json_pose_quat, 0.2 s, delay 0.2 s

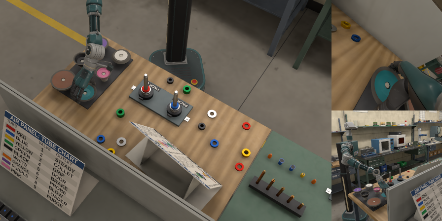R 618 -557 906, 5 -5 -100, 77 -63 7, 96, tips 15 -12 122, 21 111 120, 3 109 124, -13 109 121, -28 104 102. Base. Camera 1716 -339 2506, -52 8 -85, 10 99 4
{"arm": {"position": [0.618, -0.557, 0.906], "rotation": [0.032, 0.904, 0.427, 0.014], "gripper": 0.096, "thumb": [0.015, -0.012, 0.122], "index": [0.021, 0.111, 0.120], "middle": [0.003, 0.109, 0.124], "ring": [-0.013, 0.109, 0.121], "little": [-0.028, 0.104, 0.102]}, "base": [0.000, 0.000, 0.000]}

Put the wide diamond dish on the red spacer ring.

{"arm": {"position": [0.618, -0.555, 0.942], "rotation": [0.033, 0.904, 0.427, 0.015], "gripper": 0.092, "thumb": [0.013, 0.002, 0.125], "index": [0.021, 0.106, 0.122], "middle": [0.005, 0.102, 0.125], "ring": [-0.012, 0.105, 0.122], "little": [-0.028, 0.104, 0.103]}}
